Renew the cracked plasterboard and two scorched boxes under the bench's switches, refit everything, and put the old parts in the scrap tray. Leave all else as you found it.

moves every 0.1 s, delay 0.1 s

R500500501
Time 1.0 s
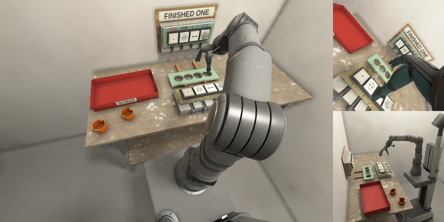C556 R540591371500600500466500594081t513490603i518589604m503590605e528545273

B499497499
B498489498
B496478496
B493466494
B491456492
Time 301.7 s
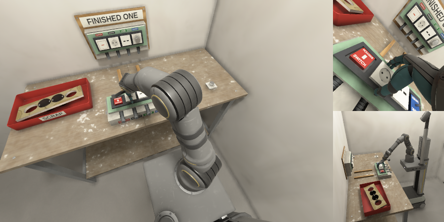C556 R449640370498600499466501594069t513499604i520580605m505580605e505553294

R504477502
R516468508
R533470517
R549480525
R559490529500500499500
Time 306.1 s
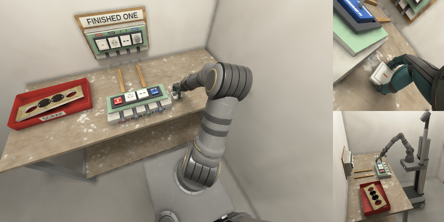C556 R517657389500600500466500594054t513507604i520573605m505573605e537557309

Rt503539489i498479497m499480495
hold
hold
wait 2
R500484500
R499468500
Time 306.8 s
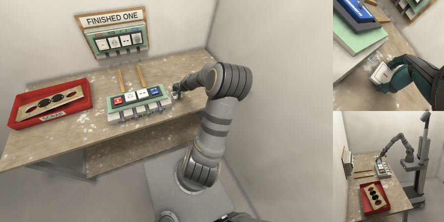C556 R517657389500600500466500594053t513508605i519573605m505573605e537557309

R495449501
R489442500
R476442500
R464449499
R450465499
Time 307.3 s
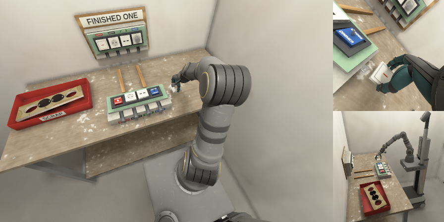C556 R513639389500600500466500594053t513508605i519573605m505573605e530551299

R441480497
R436492494
R434498489
R435499484
R436500479
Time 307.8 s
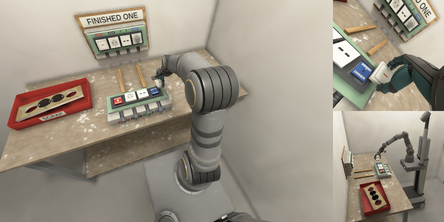C556 R490629387501600500466501594053t513508605i519573605m505573605e521550295

R438500476
R439500474
R439500473
R439499473
R439500473
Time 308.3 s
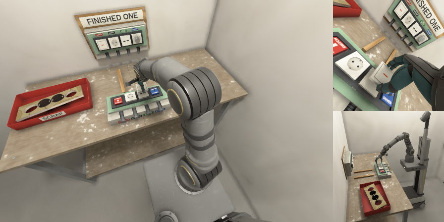C556 R463629377501600500466500594053t513508605i519573605m505573605e513550293

R439500474
R441501475
R446502477500500501500
R462508484t502538489i499479497m500480496
R478514491
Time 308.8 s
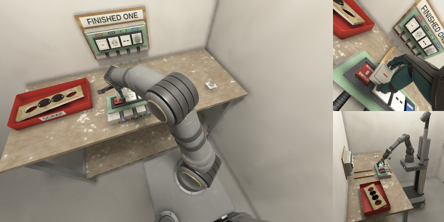C556 R440630367501600500466500594053t513508605i519573605m505573605e502554292

R492513497
hold
hold
hold
hold
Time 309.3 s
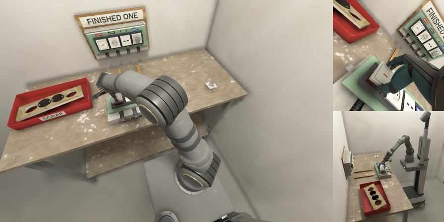C556 R432634364500600500466500594053t512508604i520573605m505573605e498556292

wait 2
R502504499504501499500
R502508497507502499500
R501510496508502499500
R500509498506501499500
R500506500
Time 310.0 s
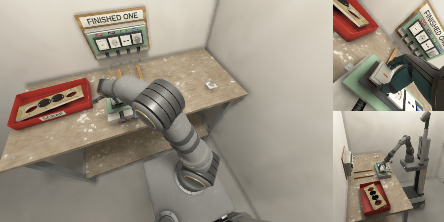C556 R432636363501600506467495594053t512508604i520573605m505573605e496556290

R501504501
R502502503
R503502505
R502502505500500499500
R501502503
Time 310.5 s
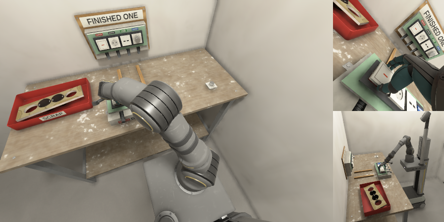C556 R433638364502600509467492594053t512507604i520572605m505573605e495556289

R501502502501500499500
Rt504540489i499480498
R500502501500500501500
R499501500499500503500
R500501497
